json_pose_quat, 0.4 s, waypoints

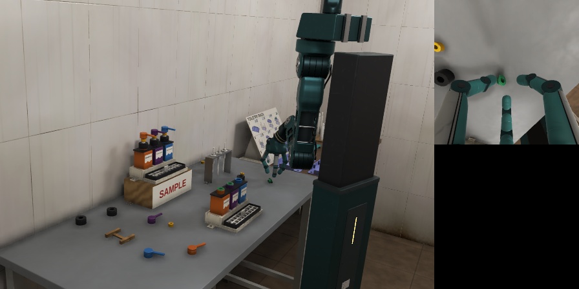R 350 -160 53, 0 0 -100, -96 -29 0, 43, tips 0 -30 153, 26 15 152, -26 15 153. Base. Camera -895 1267 702, 73 -63 -28, -64 -76 6
{"arm": {"position": [0.350, -0.160, 0.053], "rotation": [0.001, 0.803, -0.597, -0.001], "gripper": 0.043, "thumb": [0.000, -0.030, 0.153], "index": [0.026, 0.015, 0.152], "middle": [-0.026, 0.015, 0.153]}, "base": [0.000, 0.000, 0.000]}

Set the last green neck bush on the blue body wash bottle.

{"arm": {"position": [0.350, -0.161, 0.018], "middle": [-0.025, 0.015, 0.153]}}
